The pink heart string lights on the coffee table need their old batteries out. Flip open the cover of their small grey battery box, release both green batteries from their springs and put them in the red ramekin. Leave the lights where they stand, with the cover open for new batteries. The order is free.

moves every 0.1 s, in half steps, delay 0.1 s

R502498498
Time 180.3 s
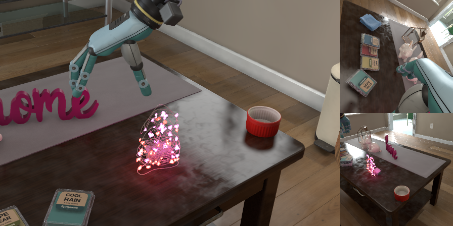C531 R483603431500600500400500491096t515488623i521606624m504606625r487607622l472604602e578485439

R505500507t500503501i500497501m500496500r500496500l500497501
R508500517t500507501i500493501m500493500r500493500l500495503
R515504540t500510501i500490501m500490500r500490500l500493504
R524510566t500506500i500495500m500495500r500495500
R534516593498500500500t500504500i500497500m500495500r500496500l500499501
R542518612t500512501i500494501m500496500l500499501
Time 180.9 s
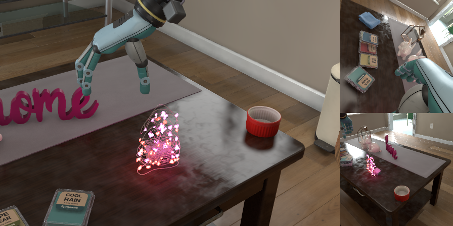C531 R485604438500600500400500491084t515498624i521596625m504597625r488597622l472597606e582488447

R546520625496502499500t500501500i500499500m500499500
R547520629m500499500r500499500
R549522632498502498500i500502499
R547520631498500498500
R549522632
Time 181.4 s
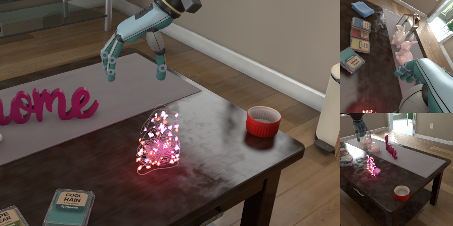C531 R494609463501600498400501491079t515500624i521594625m504594625r488595622l472596607e598501468

R549522632498500500500
R547526629498500500500m500501500
R546532627496500497500e569598570
R541552614e554602568
R536574596494496497500e536606565
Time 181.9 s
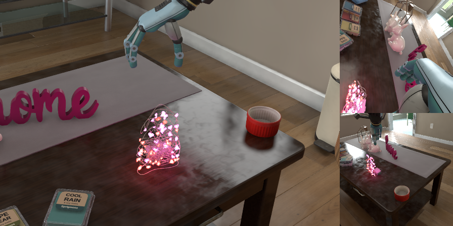C531 R502614489502600496400502491080t515499624i521594625m504595625r488595622l472596607e613520484

R528596566494494497500e516602559
R515612536494492497500e497598554
R506620513494490497500
R501624496494490497500
R497622490494490497500
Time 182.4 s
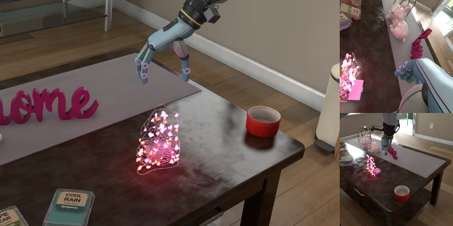C531 R506635500504600491401503487080t515499624i521594625m504595625r488595622l472596607e613540495

R496616485494490497500
R498596488494492497500
R500572488
R501544492498496500500
R501522494
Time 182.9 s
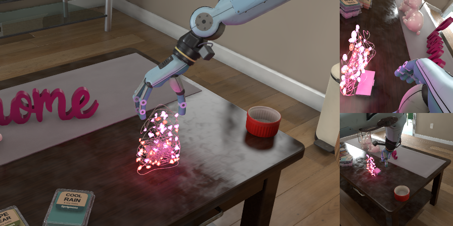C531 R506655497507599488402504481080t515499624i521594625m504595625r488595622l472596607e608553500

R500508498
hold
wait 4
R502496498
R502494498
hold
